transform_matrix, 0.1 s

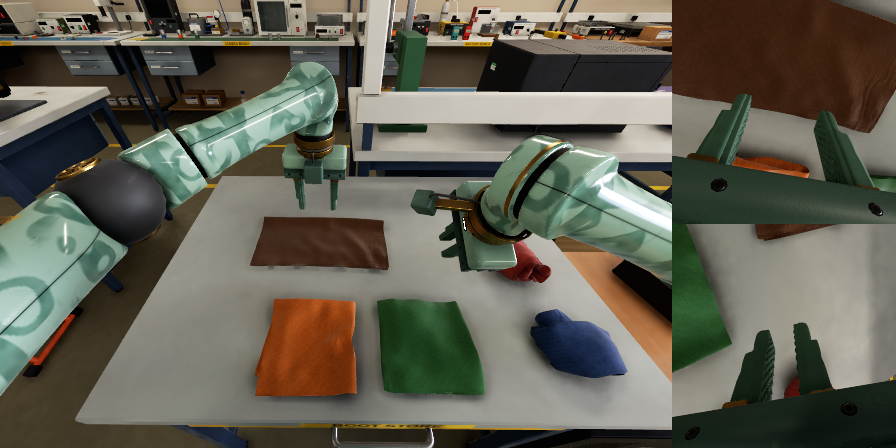R 484 -188 953, 47 0 -88, 88 0 47, 18. L 618 38 935, 1 1 -100, -4 -100 -1, 54. Base. Head 0 43. Camera 197 0 1268, 73 0 -68, 0 -100 0
right matrix: 0.000 0.881 0.473 0.484 1.000 0.001 -0.002 -0.188 -0.003 0.473 -0.881 0.953; gripper: 0.018
left matrix: 0.999 -0.044 0.007 0.618 -0.044 -0.999 0.006 0.038 0.007 -0.006 -1.000 0.935; gripper: 0.054
base: 0.000 0.000 0.000
head: 0.000 0.752

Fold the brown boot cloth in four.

left matrix: 0.999 -0.045 0.008 0.620 -0.045 -0.999 0.005 0.038 0.008 -0.006 -1.000 0.923; gripper: 0.055
